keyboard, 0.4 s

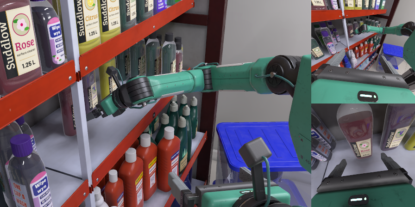R -210 553 994, -78 53 33, 39 0 92, 110. L 87 349 413, -26 29 92, 97 10 24, 110. Camera 1713, 0 47 88, 100 0 0

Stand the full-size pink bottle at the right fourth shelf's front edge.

R> a26 f1 w11 q1
